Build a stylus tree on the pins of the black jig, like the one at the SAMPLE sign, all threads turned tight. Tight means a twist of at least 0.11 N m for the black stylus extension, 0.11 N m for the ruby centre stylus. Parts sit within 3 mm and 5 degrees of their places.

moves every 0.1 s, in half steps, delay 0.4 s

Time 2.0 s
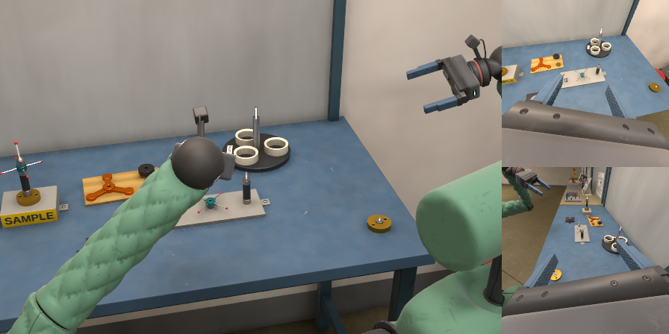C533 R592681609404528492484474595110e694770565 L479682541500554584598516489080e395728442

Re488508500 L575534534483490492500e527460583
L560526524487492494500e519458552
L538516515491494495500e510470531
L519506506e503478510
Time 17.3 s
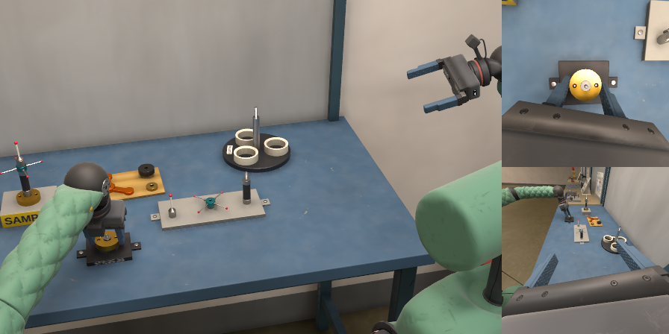C533 R592680609404528492484474595110e693770566 L414743553501594534600500498055e392704411

L504494499
L504478499
L506460501
L524442511500494498500
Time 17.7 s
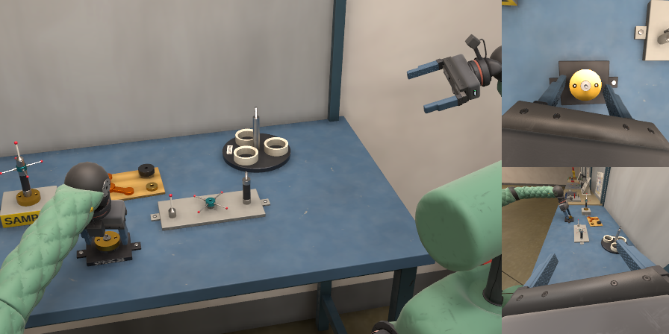C533 R592680609404528492484474595110e693770566 L414743553500594534600500498070e392704410

L545434522501486494500
L565442534501476492500
L576454540499468490500
L581464544500466488500e505478580
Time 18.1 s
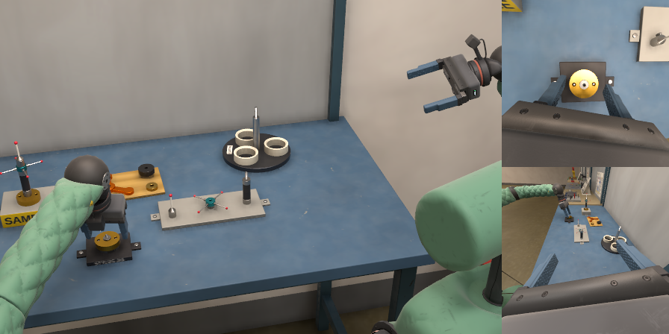C533 R592680609404528492484474595110e693770566 L416736554501594534600500500070e392703413

L583468543500464486500
L580470542498464488500
L580476540494466489500
L578478540490466489500
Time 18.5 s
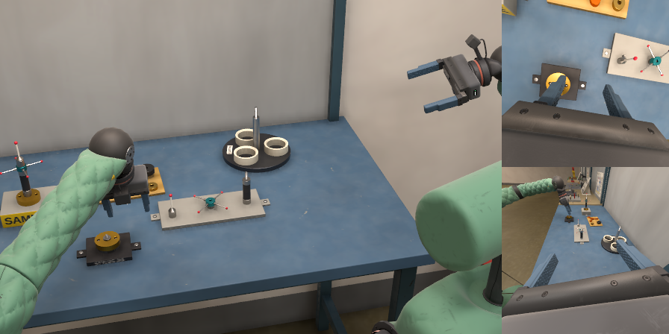C533 R592680609404528492484474595110e693770566 L431726563500594534597492521070e392699426

L580478540487466490500e524472602
L576480536485468492500
L575478534485468492500
L575484534485466492500
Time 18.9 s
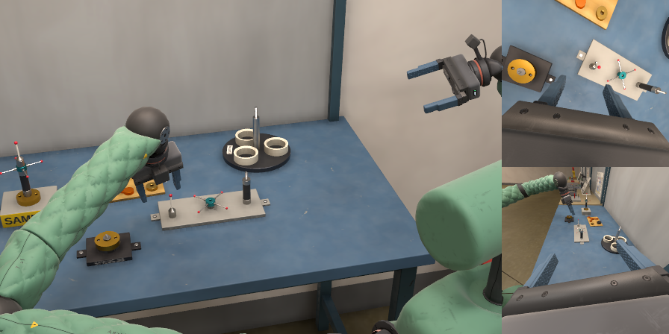C533 R592680609404528492484474595110e693770566 L449721572500595530587485547070e395695445

L578484536485466494500
L576486536485466496500
L578486536485466496500e549474594
L578492536486466498500
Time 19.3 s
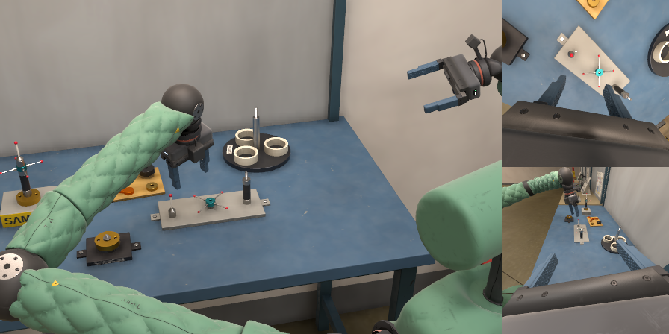C533 R592680609404528492484474595110e693770566 L465717581500598518571487569070e401689464

L578498536486468498500
L563514530488476498500
L550528526492484499500
L526528511496492501500
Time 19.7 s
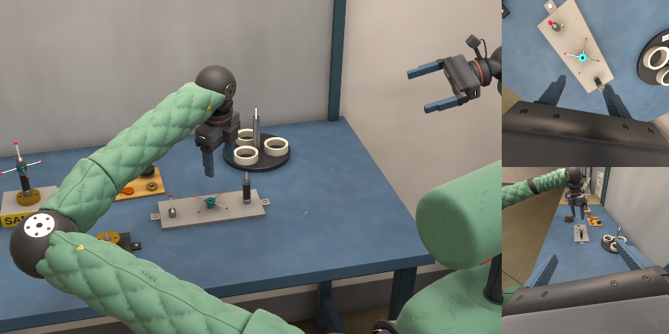C533 R592680609404528492484474595110e693770566 L482715589500600507550494587070e411683483

L508520501
L499508496
hold
hold
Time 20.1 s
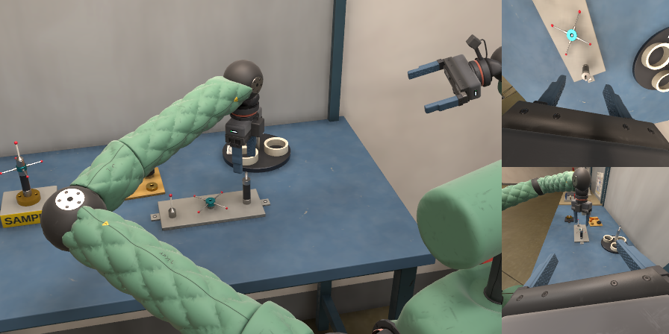C533 R592681609404528492484474595110e693770566 L493720595500600500538500593070e418683494

hold
L498498498
hold
L497498496
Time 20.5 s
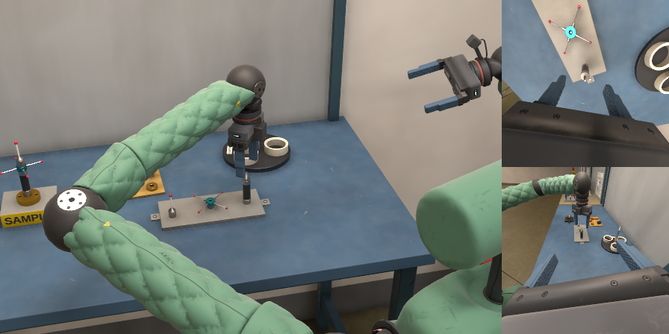C533 R592680609404528492484474595110e693770566 L493722595500600500538500593070e418684495

L496498497
L494498497
hold
hold
hold
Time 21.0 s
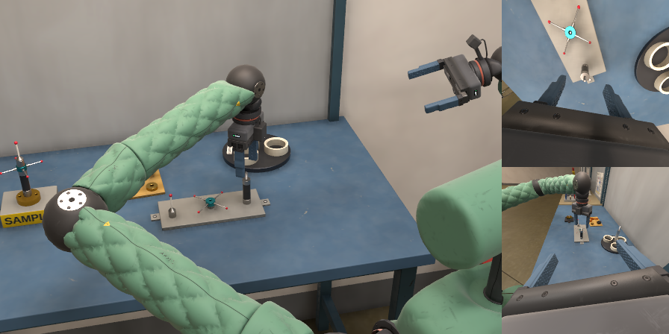C533 R592680609404528492484474595110e693770566 L493722595500600500538500593070e417684494

L501514496500500500470
L501530496
L500544498
L498552498
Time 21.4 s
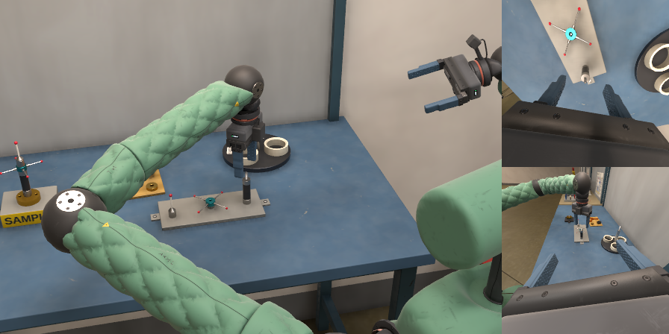C533 R592680609404528492484474595110e693770566 L492722595500600500538500593070e417684494

L499548496
L499536496e501520506
L499524496e503514508
L500514498e503508506
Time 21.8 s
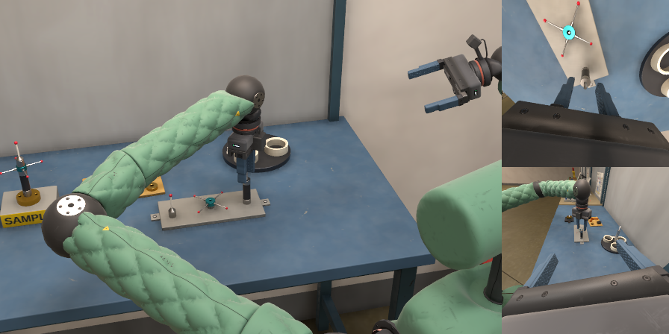C533 R592680609404528492484474595110e693770566 L492732595500600500538501593040e417689494

Le505510509
hold
hold
hold
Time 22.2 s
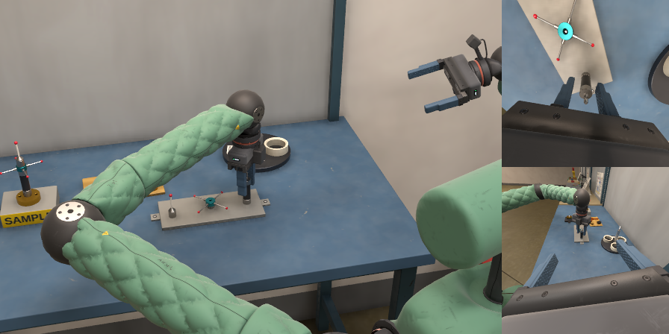C533 R592680609404528492484474595110e693770566 L492738594500600500538500593040e416691494

hold
hold
L502496498
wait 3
L499498496502498498460
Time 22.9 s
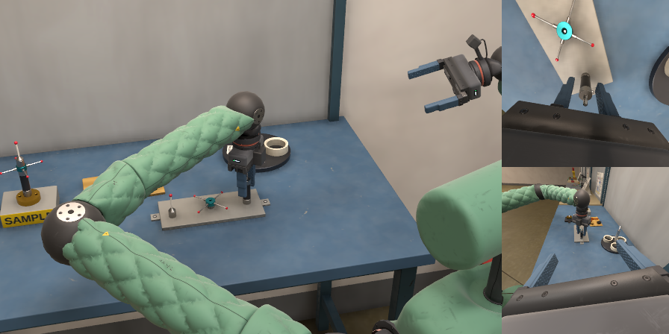C533 R592680609404528492484474595110e693770566 L493738595500600500538500593040e416691494

hold
L498498498500500500500
hold
hold
hold
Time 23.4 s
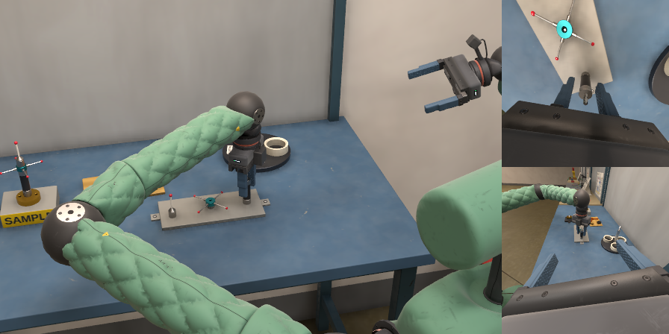C533 R592680609404528492484474595110e693770566 L493738594501600500537499593020e416692494

L499486496
L499470496
L489450491500496500500
L469438482500490500500
L448442471500482500500
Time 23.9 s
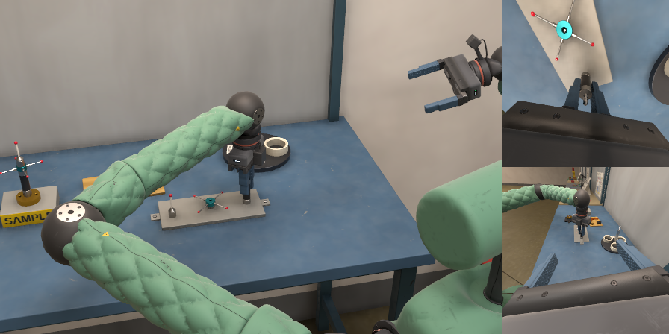C533 R592680609404528492484474595110e693770566 L493738595500600500537500593019e416691494

L432456463500472500500
L424472458500464500500e471494447
L422478458500462500500e470498445
L422480458500462500500e472498445
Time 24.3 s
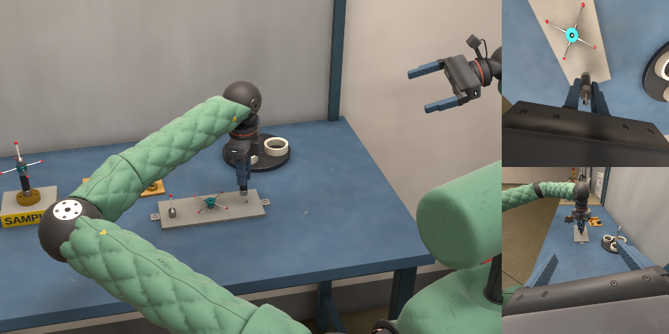C533 R592680609404528492484474595110e693770566 L488727592500600500532500595019e413687488

L424484458500462500500
L423486456500462500500
L421486456500462500500
L422488458500462500500
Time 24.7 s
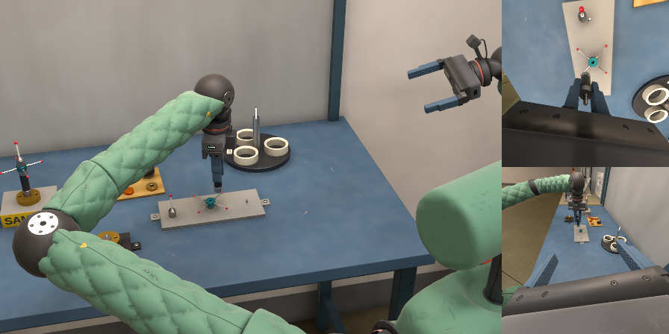C533 R592680609404528492484474595110e693770566 L472722584500600500506500600019e406685474

L424490458498462500500
L426490458498464500500
L424490458500462500500e485506450
L424494458500462502500e487504451
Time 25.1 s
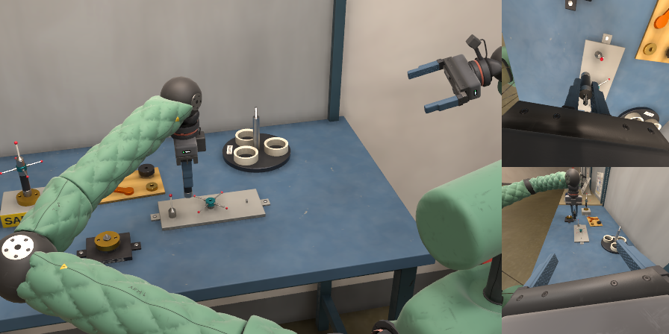C533 R592680609404528492484474595110e693770566 L455719574500600501477499597019e400687460

L424496458500464502500
L421500456500462500500
L423504456500462500500
L432516461500468500500
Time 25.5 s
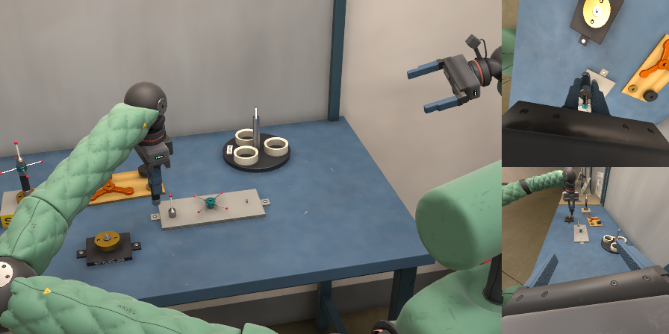C533 R592680609404528492484474595110e693770566 L438718565501600501450500587019e396688446

L448532471500478500500
L467536482500488502500
L487526492
L499514496
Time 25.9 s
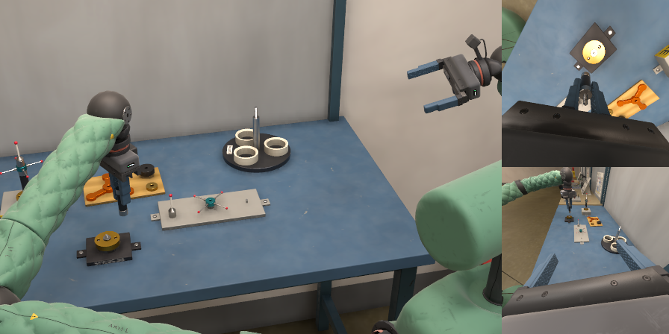C533 R592680609404528492484474595110e693770566 L420719556500600501428500569019e393692433

hold
L504496499500500500500
hold
hold
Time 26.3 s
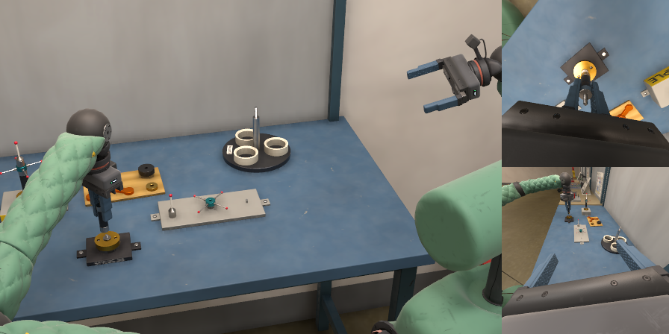C533 R592680609404528492484474595110e693770566 L414727553500600501423499563019e393695430

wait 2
L506496499
hold
L504494499
hold
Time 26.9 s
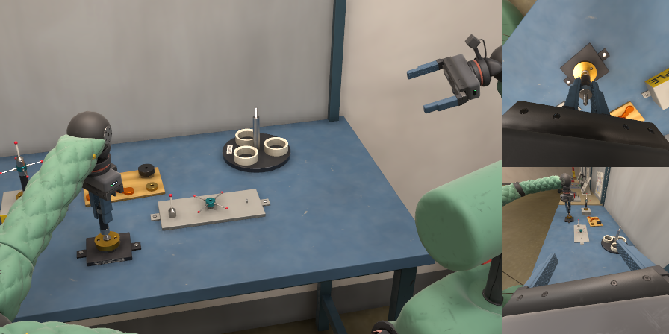C533 R592680609404528492484474595110e693770566 L414727553500600500423500563019e393695430

L504496499
hold
hold
hold
